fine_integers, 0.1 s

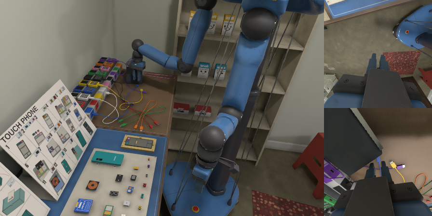R 356 -463 62, 0 0 -100, -79 62 0, 21. L 324 468 112, 0 0 -100, -72 -70 0, 13. Base. Camera 656 936 792, -28 -78 -55, -96 28 8
35550,-46322,6201,-13737,28225,10,2071,32425,46771,11249,28918,-12227,-7,1314,0,0,0

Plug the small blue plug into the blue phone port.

35770,-45931,3926,-13619,28289,32,2071,32421,46795,11236,28915,-12225,-7,1314,14,-5,0
